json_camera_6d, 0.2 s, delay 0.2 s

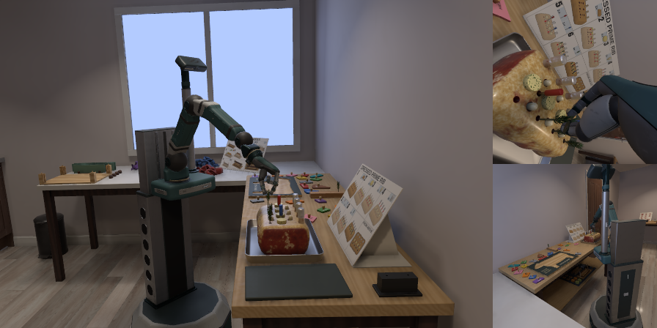R 87 106 1362, -8 94 -32, 98 1 -22, 4, tips 16 32 125, 16 57 126, 7 45 65. Base. Camera 559, -3 -98 -19
{"arm": {"position": [0.087, 0.106, 1.362], "rotation": [0.202, 0.328, 0.923, 0.976, 0.009, -0.217], "gripper": 0.004, "thumb": [0.016, 0.032, 0.125], "index": [0.016, 0.057, 0.126], "middle": [0.007, 0.045, 0.065]}, "base": [0.000, 0.000, 0.000]}

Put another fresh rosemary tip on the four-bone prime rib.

{"arm": {"position": [0.088, 0.113, 1.364], "rotation": [0.203, 0.330, 0.922, 0.976, 0.010, -0.219], "gripper": 0.000, "thumb": [0.017, 0.040, 0.123], "index": [0.017, 0.051, 0.124], "middle": [0.007, 0.045, 0.064]}, "base": [0.000, 0.000, 0.000]}
